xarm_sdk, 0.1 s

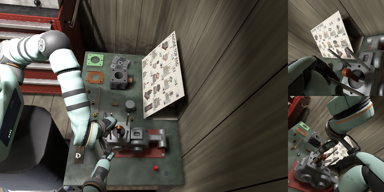R 475 -186 1081, 7 20 -98, 37 91 21, 81, tips 13 -10 103, 17 89 104, 3 89 105. L 484 -29 1018, 2 2 -100, -52 -85 -3, 2, tips 14 -27 90, 16 -45 92, 5 -37 62. Base. Camera 512 -332 1797, 12 51 -85, 99 -2 13
right.set_servo_cartesian([475.0, -186.4, 1080.8, 167.9, -0.4, 158.0])
right.set_gripper_position(850)
right.move_thumb(12.7, -10.4, 103.3)
right.move_index(17.4, 88.6, 104.4)
right.move_middle(3.0, 89.4, 105.3)
left.set_servo_cartesian([483.8, -28.8, 1017.9, -178.2, -0.4, -31.2])
left.set_gripper_position(16)
left.move_thumb(14.1, -26.9, 90.3)
left.move_index(15.9, -45.3, 92.0)
left.move_middle(5.4, -36.8, 62.4)
base.move(0.0, 0.0, 0.0)

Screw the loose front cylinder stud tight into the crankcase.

right.set_servo_cartesian([474.4, -185.7, 1081.3, 167.9, -0.3, 158.1])
right.move_thumb(12.6, -10.3, 103.3)
right.move_index(17.8, 89.0, 104.3)
right.move_middle(3.4, 89.6, 105.3)
left.set_servo_cartesian([484.8, -29.5, 1018.4, -177.5, -0.1, -48.2])
left.set_gripper_position(0)
left.move_thumb(16.1, -38.9, 85.3)
left.move_index(17.9, -37.3, 86.0)
left.move_middle(5.4, -36.8, 59.4)
base.move(-0.1, 0.1, 0.0)
